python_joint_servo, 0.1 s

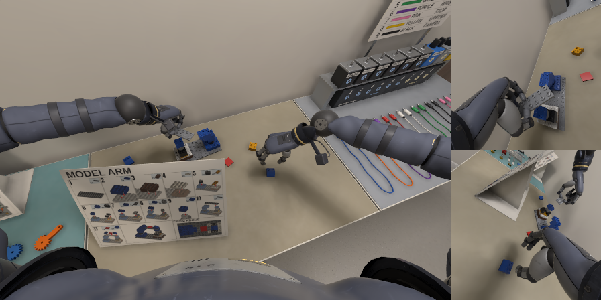R joints 64 52 -90 100 102 -46 -55, 455 -155 103, 0 0 -100, 2 100 0, 42, tips 15 18 124, 24 75 126, 7 75 125, -10 40 66, -21 39 60. L joints 78 55 -100 109 50 -44 46, 538 192 158, 0 0 -100, -91 42 0, 8, tips 17 -31 107, 18 -62 108, 6 -45 63, -10 -43 57, -22 -42 52. Torso joints 832. Base. Head 2 57. Camera 120 2 690, 54 2 -84, 3 -100 0
right.servo_j([1.117, 0.914, -1.574, 1.738, 1.773, -0.807, -0.966])
right.gripper.move(0.042)
right.move_thumb(0.015, 0.018, 0.124)
right.move_index(0.024, 0.075, 0.126)
right.move_middle(0.007, 0.075, 0.125)
right.move_ring(-0.010, 0.040, 0.066)
right.move_little(-0.021, 0.039, 0.060)
left.servo_j([1.362, 0.965, -1.753, 1.899, 0.872, -0.761, 0.802])
left.gripper.move(0.008)
left.move_thumb(0.017, -0.031, 0.107)
left.move_index(0.018, -0.062, 0.108)
left.move_middle(0.006, -0.045, 0.063)
left.move_ring(-0.010, -0.043, 0.057)
left.move_little(-0.022, -0.042, 0.052)
torso.move(0.832)
base.move(0.000, 0.000, 0.000)
head.move(0.029, 0.999)

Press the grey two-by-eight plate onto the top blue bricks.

right.move_thumb(0.015, 0.017, 0.124)
right.move_index(0.024, 0.076, 0.126)
right.move_middle(0.007, 0.076, 0.125)
left.servo_j([1.318, 0.936, -1.710, 1.924, 0.746, -0.885, 1.025])
left.gripper.move(0.000)
left.move_thumb(0.017, -0.034, 0.105)
left.move_index(0.018, -0.058, 0.106)
left.move_middle(0.006, -0.044, 0.063)
